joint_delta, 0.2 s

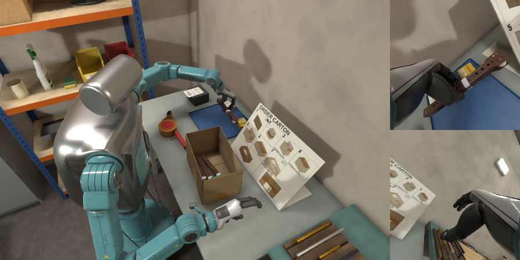R joints 8 38 3 127 30 -30 14, 549 -278 1010, 76 22 -61, 59 13 80, 70, tips 15 4 125, 21 89 125, 4 90 125. L joints 68 65 -60 93 62 -66 48, 566 402 907, -8 -18 -98, -94 -31 13, 19, tips 15 -26 124, 21 -60 125, 5 -60 124. Torso joints 269. Base. Camera 369 -682 1795, 1 72 -70, 100 -3 -2

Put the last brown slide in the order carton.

R499500501500501500500501i500500500m500501501 L534471522520564430501486t504463484i499525488m500512494 B500500500
